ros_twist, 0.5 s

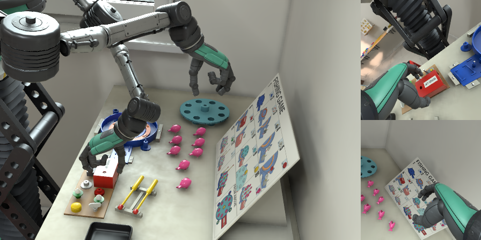R 554 -46 1065, 0 -1 -100, 91 42 0, 47, tips 15 16 124, 24 78 125, 6 78 125, -10 40 66, -21 39 60. L 304 -109 832, 0 0 -100, 100 5 0, 61, tips 15 -9 124, 24 -86 125, 6 -85 125, -10 -40 66, -22 -39 59. Base. Camera 597 -1025 1549, -9 86 -51, 99 14 5

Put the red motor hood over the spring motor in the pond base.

right_twist: {linear: {x: 0.000, y: 0.000, z: 0.000}, angular: {x: 0.00, y: 0.00, z: 0.00}}
right_gripper: {position: 0.047}
right_thumb: {thumb_x: 0.000, thumb_y: 0.000, thumb_z: 0.000}
right_index: {index_x: 0.000, index_y: 0.000, index_z: 0.000}
right_middle: {middle_x: 0.000, middle_y: 0.000, middle_z: 0.000}
right_ring: {ring_x: 0.000, ring_y: 0.000, ring_z: 0.000}
right_little: {little_x: 0.000, little_y: 0.000, little_z: 0.000}
left_twist: {linear: {x: 0.001, y: -0.001, z: -0.016}, angular: {x: 0.00, y: 0.00, z: 0.01}}
left_gripper: {position: 0.044}
left_thumb: {thumb_x: 0.000, thumb_y: -0.013, thumb_z: 0.000}
left_index: {index_x: 0.000, index_y: 0.015, index_z: 0.000}
left_middle: {middle_x: 0.000, middle_y: 0.016, middle_z: 0.000}
left_ring: {ring_x: 0.000, ring_y: 0.000, ring_z: 0.000}
left_little: {little_x: 0.000, little_y: 0.000, little_z: 0.000}
cmd_vel: {linear: {x: 0.000, y: 0.000}, angular: {z: 0.000}}
